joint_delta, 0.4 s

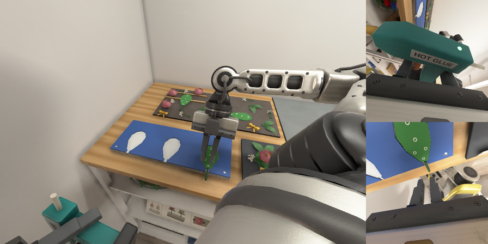R joints 106 100 -112 131 -67 84 98, 230 -292 938, -21 44 -87, -93 -38 3, 14. L joints -3 21 -19 136 84 -69 -138, 265 -16 979, 0 -98 -17, 0 -17 98, 53. Torso joints 399. Base. Head -46 40. Camera 99 -61 1282, 54 -55 -64, -71 -70 0

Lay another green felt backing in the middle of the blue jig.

R527520527364419505639511 L501500500501500500502498 B500500500
